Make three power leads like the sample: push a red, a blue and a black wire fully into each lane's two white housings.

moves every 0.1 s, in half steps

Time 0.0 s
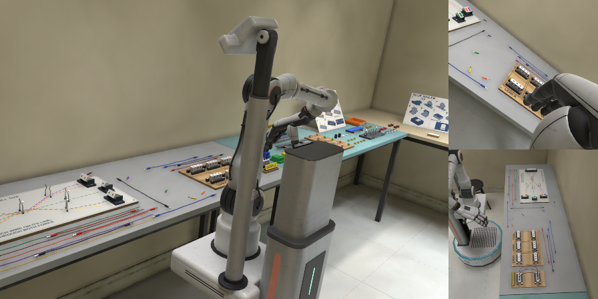C517 R573629677500600501426500567136t521485675i530648677m506649678r482650673l460647646e532553583

R499500499
Ri499500500m500497500
Ri497500500m500473498r500485502l500497502
Ri494500500m501437479r501441491l502469509
Ri493500499m502423446r502416458l509424494
Rm503444439r503428424l511413455
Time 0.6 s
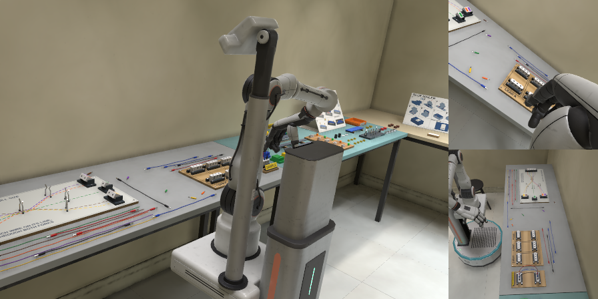C517 R573629677500600500426500567111t521484675i524647677m507586655r483590662l464610655e532553583

Rm502476456r501467433l506445432
Rm501495483r501494464l502484451
Rm500498491r501500491l501501481
Ri499501500m500500493r501500497l501501494
Rt500506501i499496500l501501494
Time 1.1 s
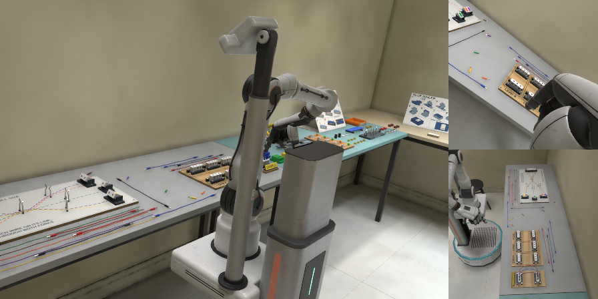C517 R573629677500600501426500567097t521484675i522643678m508562608r486557595l470555589e532553583

Rt500511501i500490500l500501496
Rt500513501i500488500
Rt500513500i500489500
Rt500512500i500488500
Rt500513500i500488500
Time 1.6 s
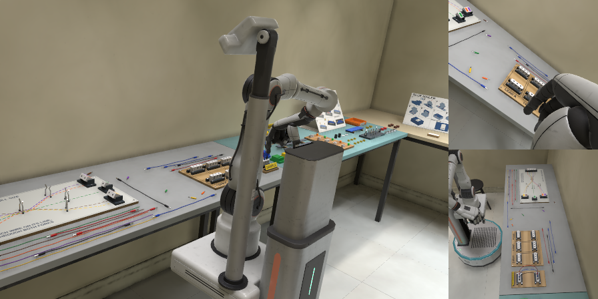C517 R573629677500600501426500567070t522503676i521627678m509562606r486557593l470555585e532553583

Rt500513500i500489500
Rt500512500i500488495
Rt500510499i500488489
Rt500509494i501488482
Rt500510486i502489483
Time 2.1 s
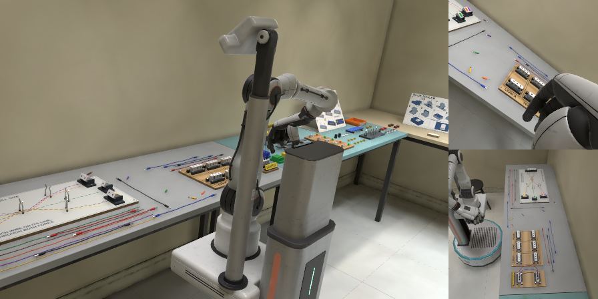C517 R573629677500600501426500567042t522521675i522605667m509562606r486557593l470555585e532553583

Rt500509485i502490490
Rt500503491i502490496
Rt501506490i501490499
Rt502510493i501495500
Rt502511494i500495500
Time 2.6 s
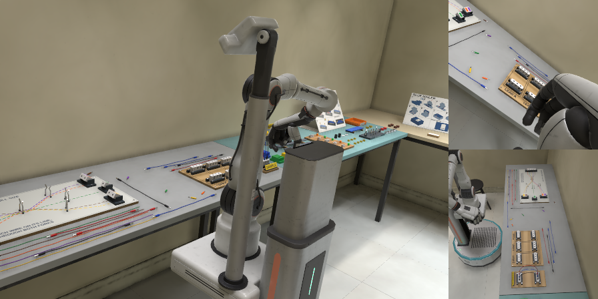C517 R573629677500600501426500567022t523533656i525591656m509562605r486557593l470555585e532553583

Rt501508498i500496500
Rt501506500
Rt500501500i500499499
Rt500503498i501493497m500500498r500500498l501500498
Rt500499500i500498500m500500501r500500501l501500500
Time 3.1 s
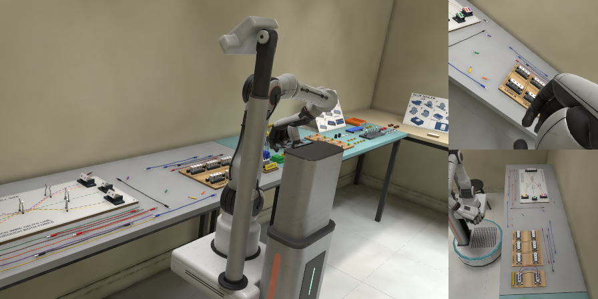C517 R573629677500600501426500567011t524542654i525587656m509562605r486557593l470555585e532553583

Rt500504501i500499501m500500501r500500501
Rt501502500i500499500r500500501
Rt501511497i502490496m500500497r500501497l500501497
Rt500502500i500501500m500501500r500501500l500500499
Ri499503501r500500501
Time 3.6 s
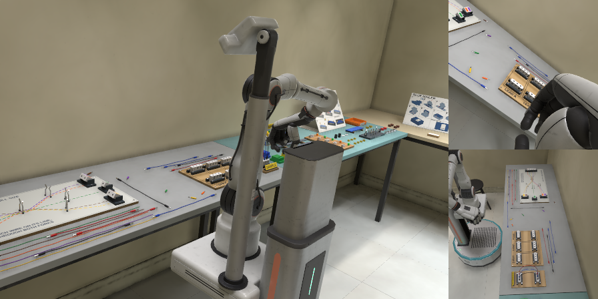C517 R573629677500600501426500567000t525550653i526581654m509561603r486557592l470556583e532553583

Rl500499502
Rm500500501
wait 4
R497498500
hold
hold
R497498500
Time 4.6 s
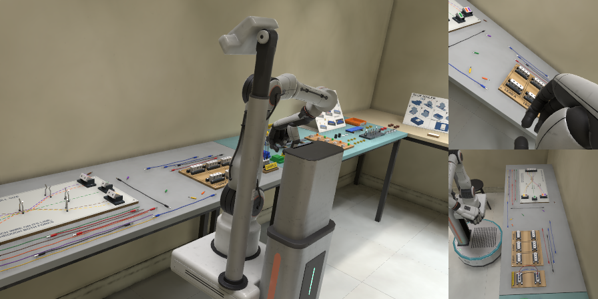C517 R573629677500600501426500567006t524546655i525586656m509562606r486557594l469555585e532553583

R484502501
R465506504
R436514510
R412518514499500501500
R398520517
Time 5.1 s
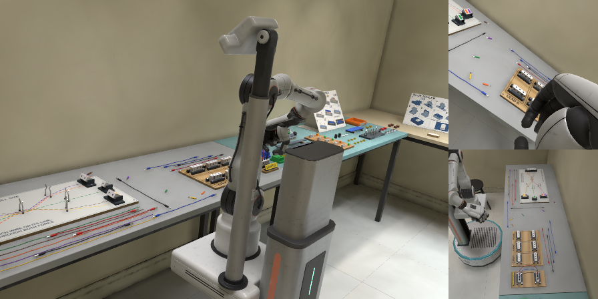C517 R560632679500600500426500567006t524546655i525586656m509562606r486557594l469555585e529552579

R394522519499500501500
R391522519
R391522519
R393522517501500504500
R393522517
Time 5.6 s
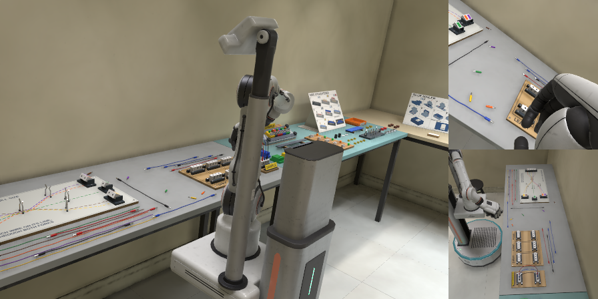C517 R532638685499600497426501567006t524546655i525586656m509562606r486557594l469555585e527553573

R394524519
R393524517500500503500
R394522507
R397520496501500504500
R400516476
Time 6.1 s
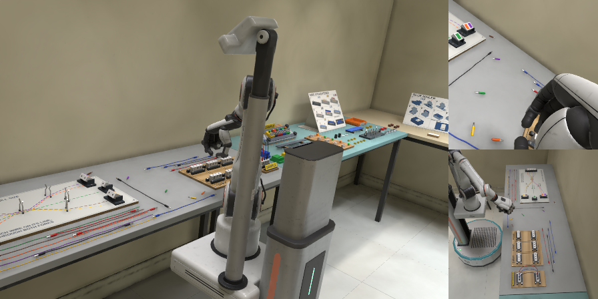C517 R503645688499600496426502567006t524546655i525586656m509562606r486557594l469555585e528553573

R401514461501500504500
R402514451
R405514448501500504500
R405514445499500504500
R402514445499500504500
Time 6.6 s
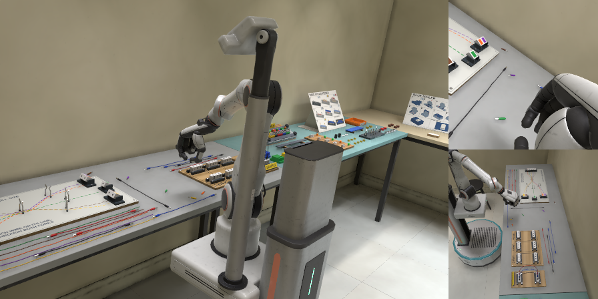C517 R477649676497600495426501567006t524546655i525586656m509562606r486557594l469555585e532553566

R402514445499500504500
R404514446
R407514446499500504500
R404514446
R404514446499500504500
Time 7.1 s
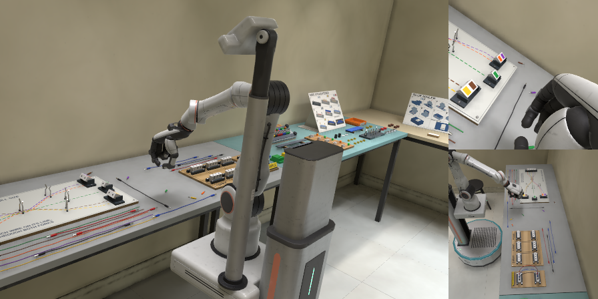C517 R451653661496600494426501567006t524546655i525586656m509562606r486557594l469555585e536553567

R402514445
R404512446499498504500
R404514446497498506500
R405514445
R411514442499500504500
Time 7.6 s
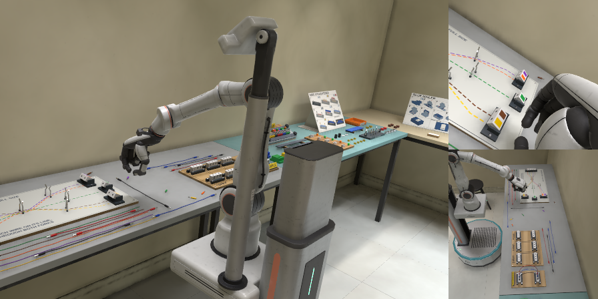C517 R425657647495600493426501567006t524546655i525586656m509562606r486557594l469555585e531553576

R428516431499500504500
R446520418
R469522404497500506500
R483524395
R491526393
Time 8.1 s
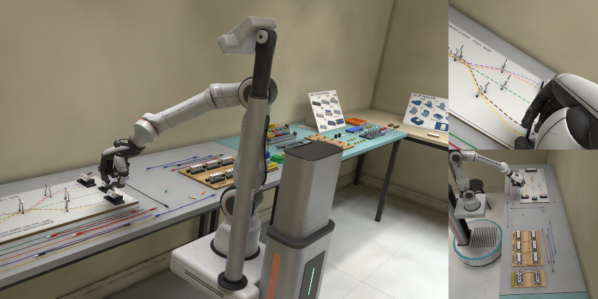C517 R411663624492599492426500567006t524546655i525586656m509562606r486557594l469555585e530552578

R491526393497500503500
R488526393
R488526393496498501500
R490528394496498501500
R491528395
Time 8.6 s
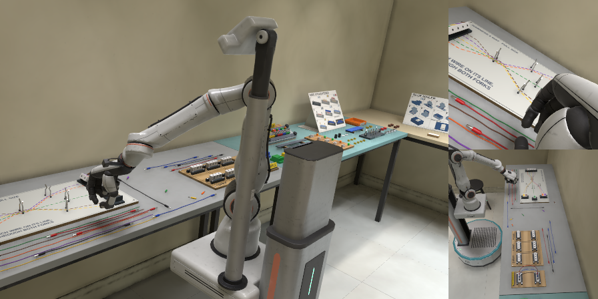C517 R408670595491599491426499567006t524546655i525586656m509562606r486557594l469555585e529552578

R490528394496500501500
R488526395
R479524408496498501500
R467524422
R455522441494500500500
